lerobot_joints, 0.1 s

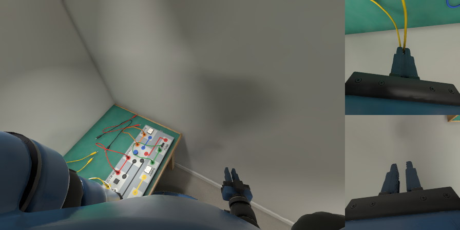R joints 0 -61 144 0 -21 0, 284 -215 187, 87 0 -49, 0 100 0, 18. L joints 85 -1 115 22 -83 -34, 199 650 136, 41 46 -79, -74 67 0, 3. Torso joints 737. Base. Camera 101 12 832, 57 9 -82, 16 -99 0
{"right_j1.pos": 0.0, "right_j2.pos": -61.5, "right_j3.pos": 143.7, "right_j4.pos": 0.1, "right_j5.pos": -21.3, "right_j6.pos": -0.2, "right_grip.pos": 20, "left_j1.pos": 85.1, "left_j2.pos": -1.4, "left_j3.pos": 115.3, "left_j4.pos": 21.8, "left_j5.pos": -82.7, "left_j6.pos": -33.8, "left_grip.pos": 3, "t1.pos": 737.0, "forward.pos": 0.0, "left.pos": 0.0, "turn_left.pos": 0.0}

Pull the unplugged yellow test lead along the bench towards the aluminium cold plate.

{"right_j1.pos": 0.2, "right_j2.pos": -61.5, "right_j3.pos": 143.7, "right_j4.pos": 0.4, "right_j5.pos": -21.3, "right_j6.pos": -0.5, "right_grip.pos": 20, "left_j1.pos": 87.4, "left_j2.pos": -0.9, "left_j3.pos": 107.1, "left_j4.pos": 22.1, "left_j5.pos": -76.8, "left_j6.pos": -37.8, "left_grip.pos": 0, "t1.pos": 737.0, "forward.pos": 0.2, "left.pos": 0.0, "turn_left.pos": 0.0}
